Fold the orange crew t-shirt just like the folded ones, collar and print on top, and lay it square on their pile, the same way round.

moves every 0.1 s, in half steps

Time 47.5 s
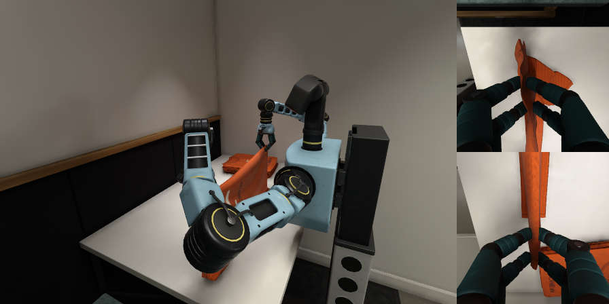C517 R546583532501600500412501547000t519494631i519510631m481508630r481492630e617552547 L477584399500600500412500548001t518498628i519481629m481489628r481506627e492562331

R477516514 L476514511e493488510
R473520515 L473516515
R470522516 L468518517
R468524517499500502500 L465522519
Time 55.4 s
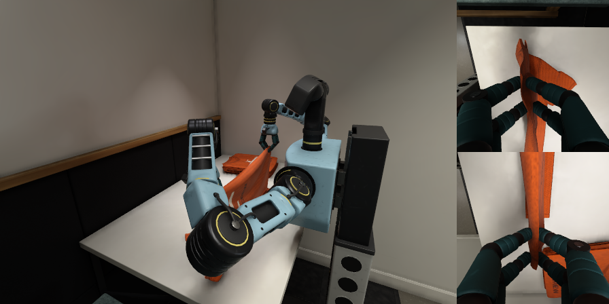C517 R550584530500600500412500547000t519494631i519510631m481508630r481492630e619557548 L480584397500600500412500547001t518498628i519481629m481489628r481506627e494563330

hold
hold
hold
hold
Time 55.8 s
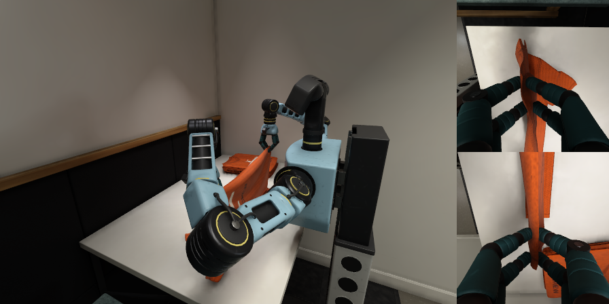C517 R550584530500600500412500547000t519494631i519510631m481508630r481492630e619557548 L480584397500600500412500547001t518498628i519481629m481489628r481506627e494563330

hold
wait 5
R500504500 L500504500
R496508501 L496508501
R490516505 L490516505
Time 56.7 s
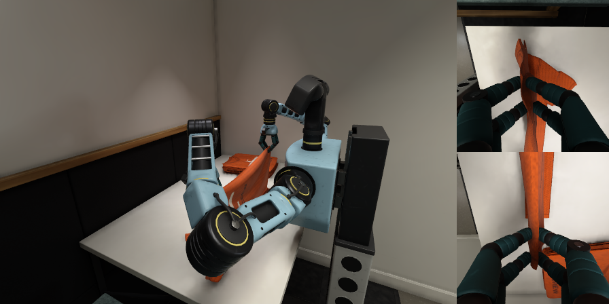C517 R550584530500600500412500547000t519494631i519510631m481508630r481492630e619557548 L480584397500600500412500547001t518498628i519481629m481489628r481506627e494563330

R483522509 L483522509
R478528512 L476528511
R473532515 L471534514
R470536516 L468538516
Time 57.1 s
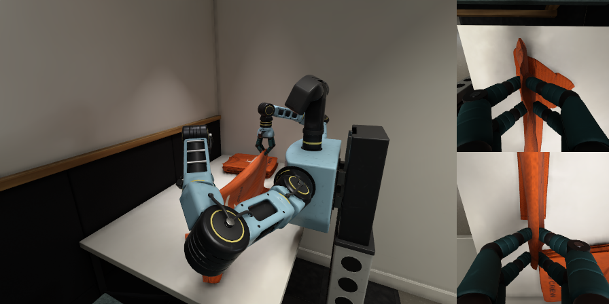C517 R545589532500600500412500547000t519494631i519510631m481508630r481492630e618555548 L475589400501600500412501547001t518498628i519481629m481489628r481506627e492563331

R468538517 L468538517
R467540519 L468540517
R467540519 L468540517e491492510
R467540519 L466540517501502502500e491492510
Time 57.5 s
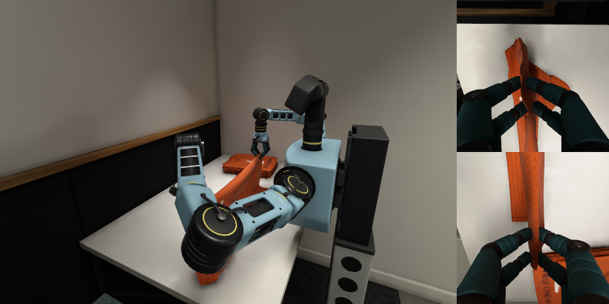C517 R539596536500600500412501547000t519494631i519510631m481508630r481492630e615551548 L470596403501600499412501547001t518498628i519481629m481489628r481506627e490563333

R468540517 L466538517
R466540517 L466538517
R466540517 L468540517
R465540519 L466540517
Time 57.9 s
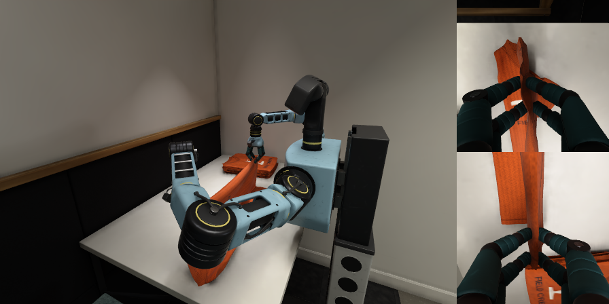C517 R533603539501600500412501547000t519494631i519510631m481508630r481492630e610547548 L463602406500600500412501548001t518498628i519481629m481489628r481506627e488563335

R465538519 L466540517
R467538519 L466538517
R468538517 L466538517
R468540517 L468540517
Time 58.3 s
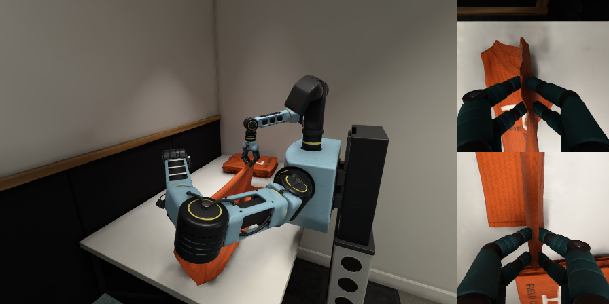C517 R528608542501600500412501547000t519494631i519510631m481508630r481492630e604544548 L458608409500600500412501548001t518498628i519481629m481489628r481506627e485563338

R466540517 L468540517
R466538517 L468538517
R468536517 L468536516
R473532515 L471534514
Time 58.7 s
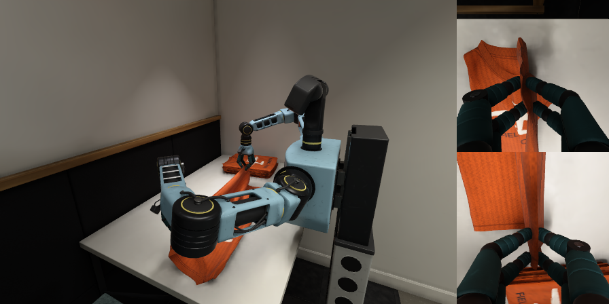C517 R522615545500600500412501547000t519494631i519510631m481508630r481492630e596543548 L452615412500600500412500548001t518498628i519481629m481489628r481506627e482563342

R477528514 L476530511
R483522509 L483522509
R489516507 L490514505
R495510503 L495508503
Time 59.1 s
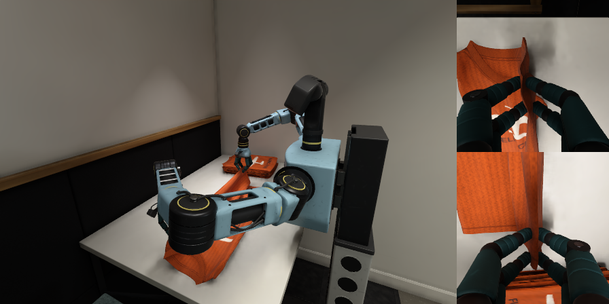C517 R518619547500600500412500547000t519494631i519510631m481508630r481492630e592543549 L448619414500600500412500547001t518498628i519481629m481489628r481506627e480564345

hold
hold
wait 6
R500504500 L500504500
R498506501 L498508501
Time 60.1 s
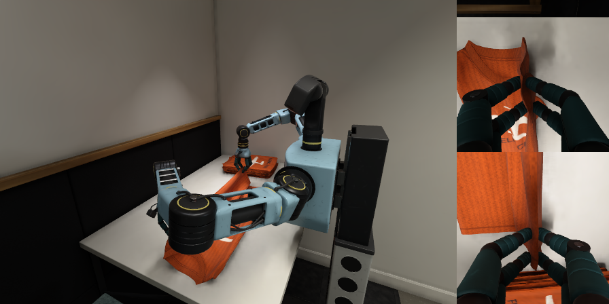C517 R518619547500600500412500547000t519494631i519510631m481508630r481492630e591543549 L448619415500600500412500547001t518498628i519481629m481489628r481506627e480564345

R493514504 L493514504
R488520507 L488520507
R483526509 L483526509
R480528511502502501500 L480530511
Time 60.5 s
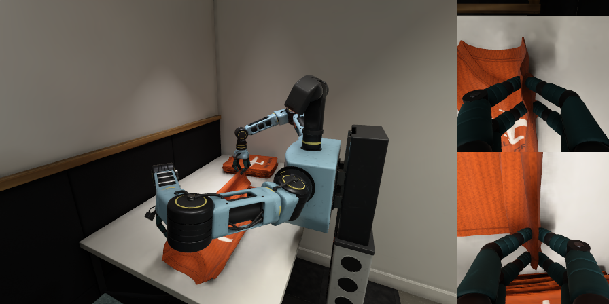C517 R516622549500600500412500547000t519494631i519510631m481508630r481492630e588544549 L446622416500600500412500547001t518498628i519481629m481489628r481506627e479564347

R478530510 L478530512
R476530511 L476530511
R475528513 L475530513
R475528513 L475530513
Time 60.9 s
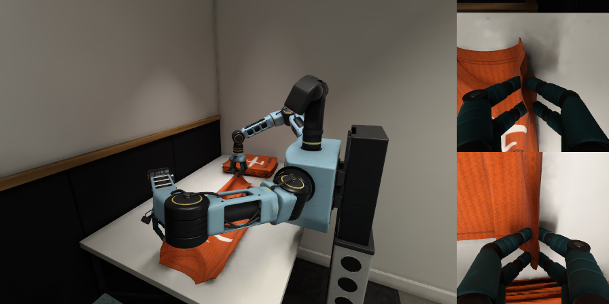C517 R511628551500600500412500548000t519494631i519510631m481508630r481492630e583545549 L441628418500600500412500547001t518498628i519481629m481489628r481506627e477565350

R475528513 L475530515
R473528513 L473528515
R473528515 L473528515
R473528515 L473526515e487500529
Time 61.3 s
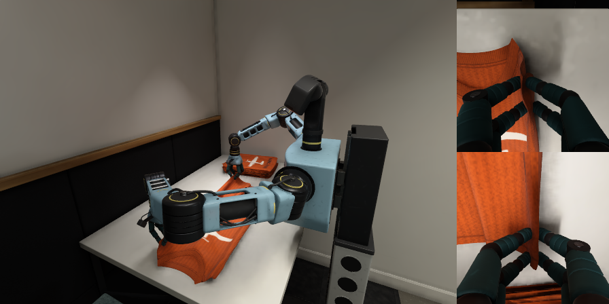C517 R506632554500600500412500548000t519494631i519510631m481508630r481492630e577547548 L436633421500600500412500548001t518498628i519481629m481489628r481506627e474567355

R473526515 L472526517e486502533
R471526514 L472526517e485504535
R471524514 L470524516e488504532
R471524514 L470522516
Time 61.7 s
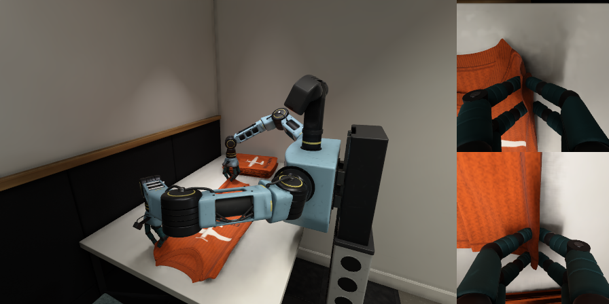C517 R501637556500600500412500548000t519494631i519510631m481508630r481492630e570549548 L431637424500600500412500547001t518498628i519481629m481489628r481506627e472567360

R472522517 L470522516
R472520517 L470520516
R473516515 L473518515
R476514511 L475516513
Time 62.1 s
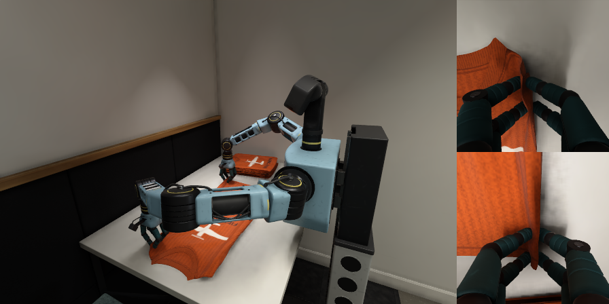C517 R495640559500600500412500548000t519494631i519510631m481508630r481492630e565553546 L425640427500600500412500547001t518498628i519481629m481489628r481506627e470569366

R483512509 L483512509
R488508507 L488506507
L494504505
L498502501
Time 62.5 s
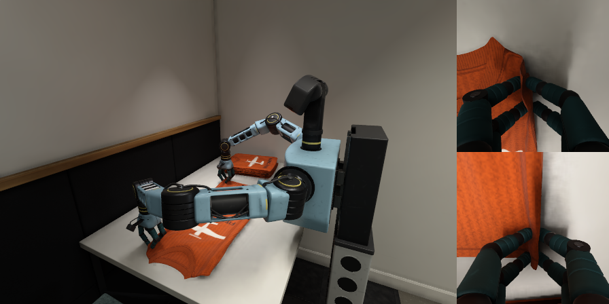C517 R493641560500600500412500548000t519494631i519510631m481508630r481492630e562555546 L423641428500600500412500547001t518498628i519481629m481489628r481506627e469570369

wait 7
Rt500532476
Rt500525482i500463471m500466474r500535473 Lt500482486i500536479m500529481r500473481
Rt500502495i500488491m500491493r500510492 Lt500506499i500514495m500507496r500497497
Rt500478500i500518500m500519501r500481501 Lt500529503i500490502m500483503r500523504
Rt500472501i500527501m500527502r500473501 Lt500534503i500482502m500476503r500530504
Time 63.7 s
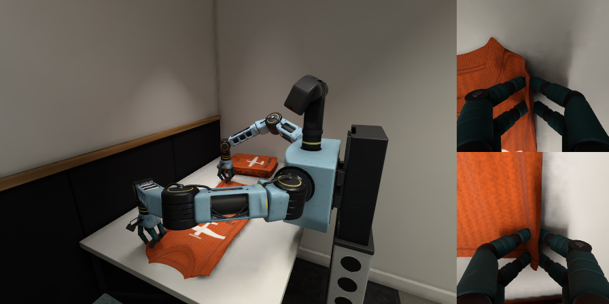C517 R493641560500600501412500548001t519491630i519509630m481509629r481491629e562555546 L423641428500600500412500547002t518503628i519484629m481489628r481507627e469570369

Rt500471501i500531501m500531502r500469501 Lt500533502i500477503m500472504r500531504
Rt500487500i500517500m500517501r500482500 Lt500515500i500487501m500485501r500516501
Rt500497500i500506500m500506500r500494500 Lm500495500r500506500
Lt500499500
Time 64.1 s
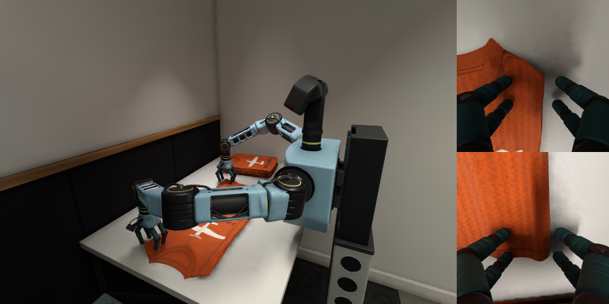C517 R493641560500600501412500548056t519464631i519536631m481536631r481464631e562555546 L423641428500600500412500547055t518536631i519465631m481464631r481536631e469570369

Rt500502500i500496500m500496500r500504500 Lr500499500
Rt500507499i500489499m500489499r500511499
R500502500t500510499i500485498m500485498r500515498
Rt500499500i500502500m500502500r500498500 L500500500
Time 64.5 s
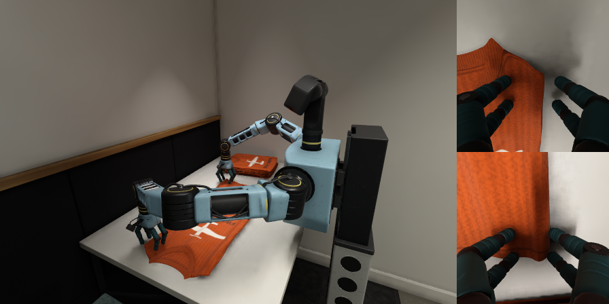C517 R493641561500600501412500548038t519472630i519526630m481526630r481474630e562555546 L423641428500600500412500547055t518535631i519465631m481465631r481535631e469570369

R500500500t500495501
R500500500 L499500502
R500498500 L500498500
R500498500 L500498500
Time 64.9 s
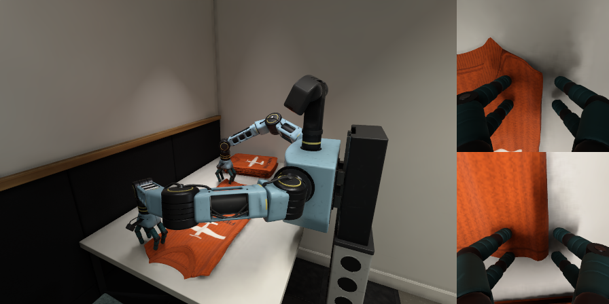C517 R493641561500600501412500548052t519465631i519534631m481534631r481466631e562555546 L423641429500600500412500548055t518535631i519465631m481465631r481535631e469570370

R500498500 L498498499
R500496500 L498496499
R498494499 L499494502
R498490501 L499490502
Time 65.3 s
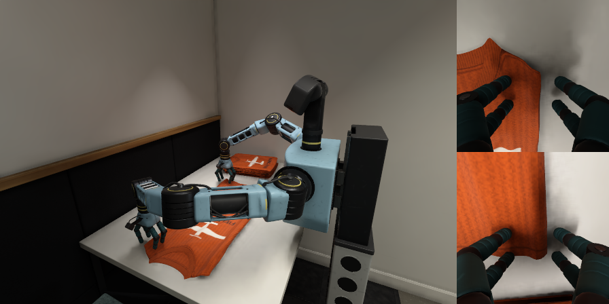C517 R492640561500600501412500548053t519465631i519534631m481534631r481466631e561555545 L422640429500600500412500548055t518535631i519465631m481465631r481535631e469570370

R500484500 L500484500
R502480501 L501480498
R502474499 L502474499
R502466499 L503466497
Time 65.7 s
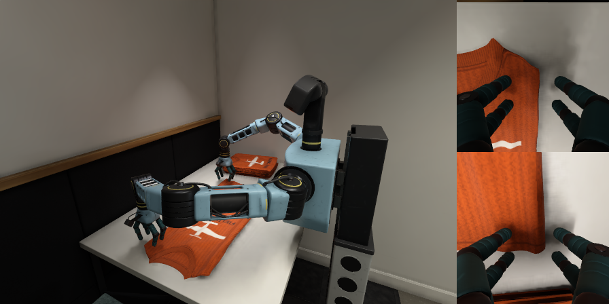C517 R492636561500600501412500548053t519465631i519534631m481534631r481466631e562554545 L422636429500600500412500548055t518535631i519465631m481465631r481535631e469569370

R505462497 L505462497
R507462496 L506462495
R506470495 L507470498
hold
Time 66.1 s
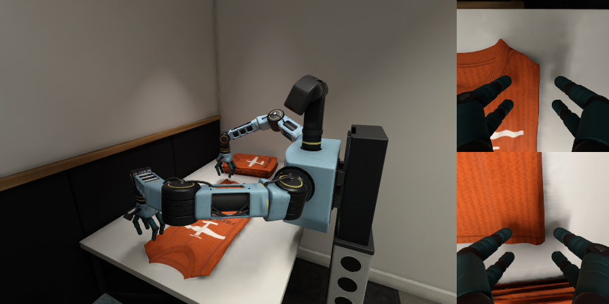C517 R493630561500600501412499548053t519465631i519534631m481534631r481466631e564551545 L423630428500600500412500547055t518535631i519465631m481465631r481535631e470566369

R502494499
hold
hold
hold
R502500499 L502498499
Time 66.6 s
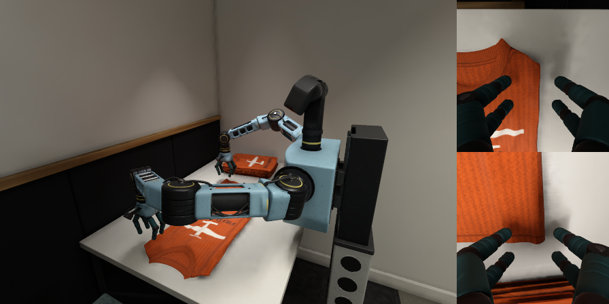C517 R493629561500600501412500548053t519465631i519534631m481534631r481466631e564550545 L423630429500600500412500547055t518535631i519465631m481465631r481535631e470566368

R502490501e493488496 L501490498e498486506
R502474501e493472496 L501474498e498470506
R502456499e495456496 L502456501e498456506
R502442499e497448497 L502442499e499446504
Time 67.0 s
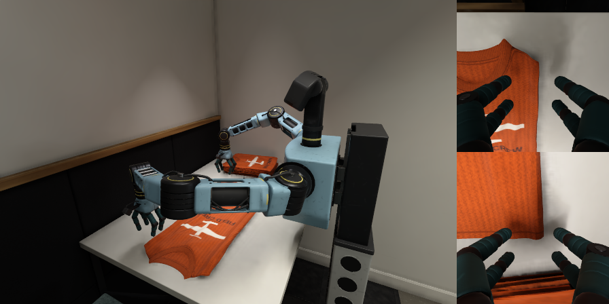C517 R493624561500600501412500548053t519465631i519534631m481534631r481466631e564546545 L422625429500600500412500547055t518535631i519465631m481465631r481535631e470562368

R502442499e497448497 L502442499e499446504
R502446499e496450499 L502448499e499448504
R502450499e496450499 L502450499e499448504
R502452499e494450498 L502452499e499448504
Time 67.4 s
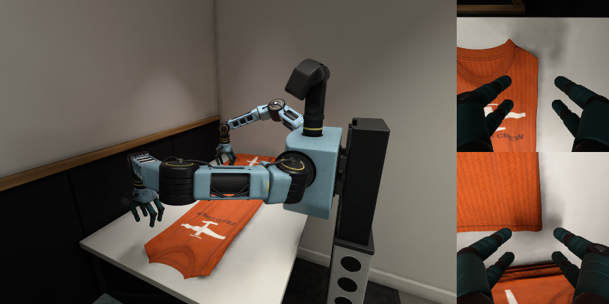C517 R493615561500600501412500548053t519465631i519534631m481534631r481466631e564537545 L422615429500600500412500547055t518535631i519465631m481465631r481535631e470553368

R502454499e494452498 L502452499e499450504
R502454499e494454498 L502454499e499452504
R502454499e494454498 L502456499e498452506
R502462499e494458500 L502464499e498456506
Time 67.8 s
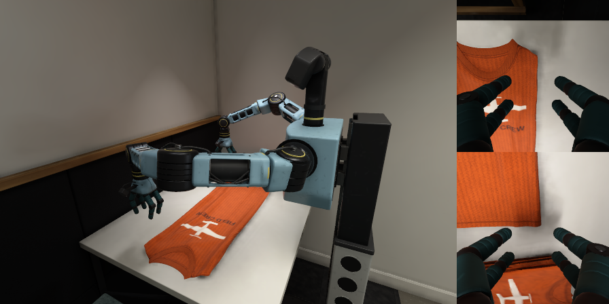C517 R493606561500600501412500548053t519465631i519534631m481534631r481466631e564529545 L423607429500600500412500547055t518535631i519465631m481465631r481535631e470544368

Re492470500 L502478501e498468506
hold
hold
hold
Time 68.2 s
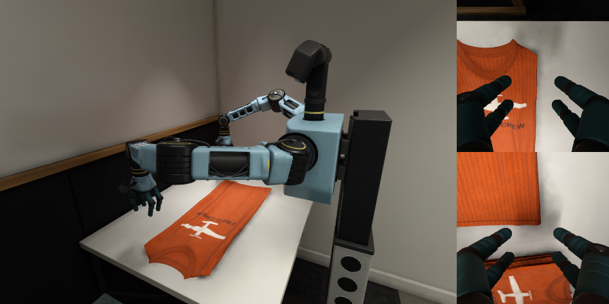C517 R493605561500600501412500548053t519465631i519534631m481534631r481466631e564525545 L422605429500600500412500547055t518535631i519465631m481465631r481535631e470541369

hold
R502498499
hold
R504500499
R508500500502498501500 L504500499
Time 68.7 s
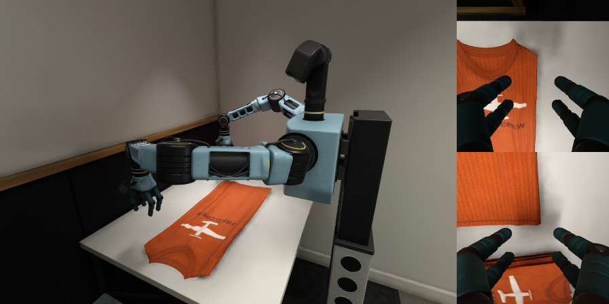C517 R493604561500600501412500548053t519465631i519534631m481534631r481466631e564525545 L422605429500600500412500547055t518535631i519465631m481465631r481535631e470541369

R516500503503496503500 L510500501500498500500
R526500504505496506500 L517500505500496500500
R538500507508494509500 L525500507500494500500
R550500507509492511500 L532500512500492500500
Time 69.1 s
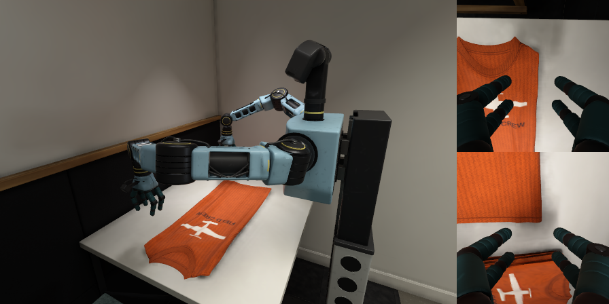C517 R496604562497600503411496546053t519465631i519534631m481534631r481466631e569523546 L425605430500600500411500546055t518535631i519465631m481465631r481535631e470540368

R558502507511488514500 L538500513500488500500
R565502507512488516500 L542500515500486500500
R569502506514486517500 L547502518500486500500
R570502502515486519500 L549502519501486498500
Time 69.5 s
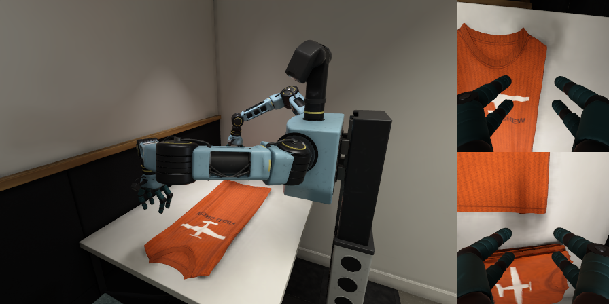C517 R506604563488599510409484539053t519465631i519534631m481534631r481466631e584522550 L431605432500600500408500539055t518535631i519465631m481465631r481535631e470540367

R571502500517484520500 L552502522501486498500
R568502497517484520500 L552500522500484500500
R564502496517484520500 L552502522500484500500
R561504498517484520500e623602501 L552502522500484500500
